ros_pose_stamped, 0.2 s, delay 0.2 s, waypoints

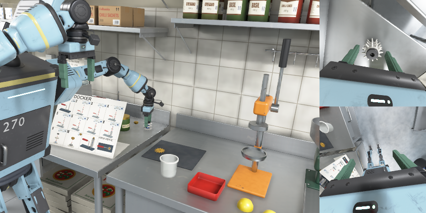R 429 -52 491, 0 0 -100, 0 -100 0, 110. L 249 787 43, -1 1 -100, 23 -97 -1, 74. Base. Camera 1030 -730 684, -40 87 -29, 90 43 5
right_pose: {position: {x: 0.4288, y: -0.0520, z: 0.4905}, orientation: {x: -1.000, y: 0.000, z: 0.000, w: 0.001}}
right_gripper: {position: 0.1100}
left_pose: {position: {x: 0.2495, y: 0.7874, z: 0.0425}, orientation: {x: -0.993, y: -0.115, z: 0.003, w: 0.003}}
left_gripper: {position: 0.0745}
base: {forward: 0.0000, left: 0.0000, turn_left: 0.000}

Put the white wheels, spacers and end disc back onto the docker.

right_pose: {position: {x: 0.4291, y: -0.0524, z: 0.4904}, orientation: {x: -1.000, y: 0.000, z: 0.000, w: 0.000}}
left_pose: {position: {x: 0.2488, y: 0.7887, z: 0.0215}, orientation: {x: -0.993, y: -0.114, z: 0.006, w: 0.001}}
base: {forward: -0.0002, left: 0.0001, turn_left: 0.000}
